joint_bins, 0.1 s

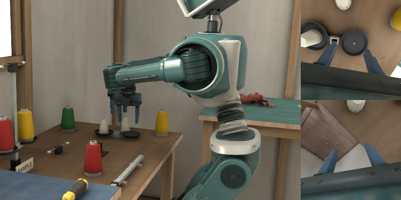R joints 71 56 -82 81 -98 81 -124, 506 -367 73, 0 1 -100, 53 85 1, 66. L joints 77 -12 -93 70 79 -78 -4, 395 -179 84, 1 -13 -99, -100 -4 0, 66. Torso joints 353. Base. Camera -166 1551 550, 25 -95 -20, -96 -27 4

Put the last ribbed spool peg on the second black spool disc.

128 128 128 128 128 128 128 154 126 133 134 132 125 130 161 154 128 128 128 128
